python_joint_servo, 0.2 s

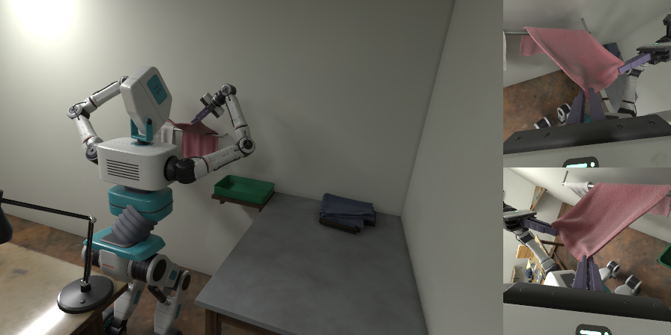R joints 105 38 -43 86 -51 103 57, 374 -97 435, -5 73 -69, 30 -64 -70, 3. L joints 141 54 -94 96 148 -78 -137, 372 105 434, 13 -73 -67, -29 -67 68, 11. Torso joints 240. Base. Camera -1054 -901 751, 90 29 -32, 33 -94 6
right.servo_j([1.830, 0.660, -0.755, 1.502, -0.897, 1.790, 0.997])
right.gripper.move(0.003)
left.servo_j([2.466, 0.943, -1.641, 1.683, 2.589, -1.366, -2.392])
left.gripper.move(0.011)
torso.move(0.240)
base.move(0.000, 0.000, 0.000)

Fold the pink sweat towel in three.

right.servo_j([1.914, 0.604, -0.763, 1.380, -0.890, 1.845, 1.008])
right.gripper.move(0.000)
left.servo_j([2.444, 0.886, -1.557, 1.572, 2.586, -1.442, -2.357])
left.gripper.move(0.006)
torso.move(0.239)
